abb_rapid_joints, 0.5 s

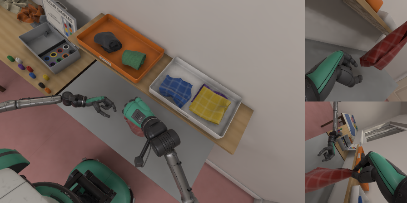R joints 91 41 -53 108 96 -64 -38, 501 -4 400, 50 27 -83, -11 96 24, 0, tips 14 39 125, 17 53 126, 6 45 63, -10 43 56, -22 42 51. L joints 45 74 -60 110 162 -22 -25, 483 138 146, -9 -93 -35, -99 12 -6, 16, tips 15 -25 124, 15 -69 125, 6 -44 74, -10 -40 66, -21 -39 60. Torso joints 221. Base. Camera 322 -132 978, 38 15 -91, 58 -81 11
T_ROB_R: MoveAbsJ [91.4,41.3,-52.7,107.6,96.3,-63.5,-38.1], vmax, fine, tool0;
T_ROB_R: g_MoveTo 0.0;
T_ROB_R: Set_thumb [14.3,39.1,125.0];
T_ROB_R: Set_index [16.6,52.6,126.0];
T_ROB_R: Set_middle [6.2,44.8,62.7];
T_ROB_R: Set_ring [-10.1,42.6,55.9];
T_ROB_R: Set_little [-21.9,41.8,51.1];
T_ROB_L: MoveAbsJ [44.8,73.5,-60.5,109.5,162.0,-21.5,-24.6], vmax, fine, tool0;
T_ROB_L: g_MoveTo 16.4;
T_ROB_L: Set_thumb [15.0,-24.9,124.4];
T_ROB_L: Set_index [15.3,-69.0,125.0];
T_ROB_L: Set_middle [6.3,-43.5,74.0];
T_ROB_L: Set_ring [-9.8,-40.2,66.2];
T_ROB_L: Set_little [-21.5,-39.2,59.5];
Set_torso [221.1];
Set_base [0.0,0.0,0.0];

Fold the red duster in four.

T_ROB_R: MoveAbsJ [91.4,41.3,-52.7,107.5,96.3,-63.6,-38.1], vmax, fine, tool0;
T_ROB_R: Set_thumb [18.9,70.0,110.6];
T_ROB_R: Set_index [23.3,22.0,110.0];
T_ROB_R: Set_middle [6.3,44.6,62.8];
T_ROB_R: Set_ring [-10.7,42.1,56.4];
T_ROB_R: Set_little [-21.5,41.8,51.2];
T_ROB_L: MoveAbsJ [37.3,58.7,-50.0,98.5,159.5,-34.4,-18.1], vmax, fine, tool0;
T_ROB_L: g_MoveTo 16.3;
T_ROB_L: Set_thumb [14.9,-24.6,124.1];
T_ROB_L: Set_index [14.7,-69.1,125.0];
T_ROB_L: Set_middle [6.3,-43.7,74.3];
T_ROB_L: Set_ring [-10.0,-40.6,65.6];
T_ROB_L: Set_little [-21.2,-39.1,58.8];
Set_base [0.0,-0.1,0.0];
